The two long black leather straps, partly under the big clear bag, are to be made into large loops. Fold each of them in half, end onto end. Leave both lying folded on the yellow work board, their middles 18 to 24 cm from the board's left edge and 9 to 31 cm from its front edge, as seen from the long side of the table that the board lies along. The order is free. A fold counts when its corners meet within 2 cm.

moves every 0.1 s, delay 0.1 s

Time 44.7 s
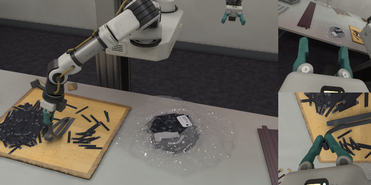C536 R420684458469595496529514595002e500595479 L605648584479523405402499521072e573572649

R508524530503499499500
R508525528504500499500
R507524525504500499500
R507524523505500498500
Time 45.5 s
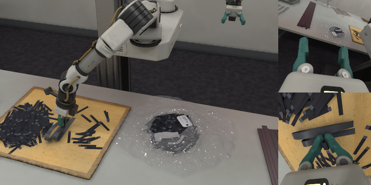C536 R425704476473596505528503596002e495599478 L605648584479523405402499521072e573572649

R502508506
hold
R500499501
hold
hold
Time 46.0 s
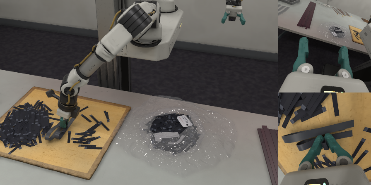C536 R426707478473596508528500596002e495602477 L605648584479523405402499521072e573572649

R501499506507500498540
R503499511512501496540
R505499516510501497540
R505499517504500499540e501499500
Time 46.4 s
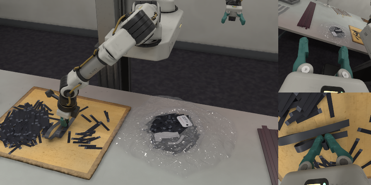C536 R427707482477596518529489595002e498606476 L605648584479523405402499521072e573572649

R504500516501500500540e497493502
R503500511500500500540
R501500506500500500535
hold
